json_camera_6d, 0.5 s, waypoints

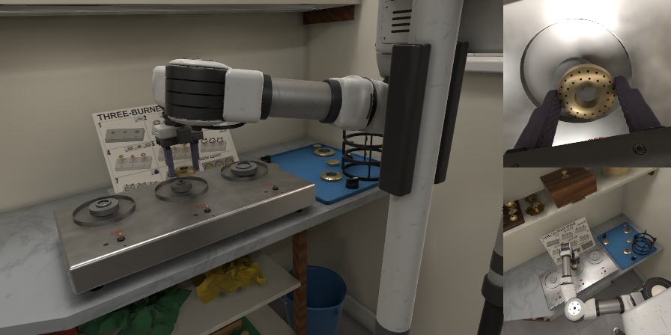R -177 2 909, 6 94 35, 84 -24 49, 56. Base. Camera 1269, -6 -94 -35
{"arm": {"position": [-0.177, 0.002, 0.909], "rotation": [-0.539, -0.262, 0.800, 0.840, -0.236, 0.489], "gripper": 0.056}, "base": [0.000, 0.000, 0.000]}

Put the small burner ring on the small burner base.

{"arm": {"position": [-0.188, 0.018, 0.907], "rotation": [-0.531, -0.265, 0.805, 0.846, -0.229, 0.482], "gripper": 0.046}, "base": [0.000, 0.000, 0.000]}
